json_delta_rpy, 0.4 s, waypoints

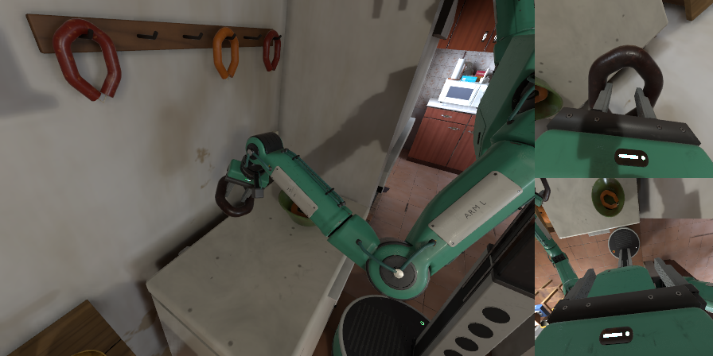R 343 -58 882, 0 0 -100, 0 -100 0, 110. L 673 422 301, 46 0 -89, 71 59 37, 42. Camera 281 870 734, 45 -72 -53, -83 -56 5

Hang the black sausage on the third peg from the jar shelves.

{"right": {"position": {"x": -0.5, "y": -0.1, "z": 0.1}, "rotation": {"roll": 0.0, "pitch": -0.1, "yaw": 0.0}}, "left": {"position": {"x": 31.2, "y": -21.0, "z": 63.7}, "rotation": {"roll": 14.6, "pitch": -9.4, "yaw": -21.4}, "grip": 0.40}}
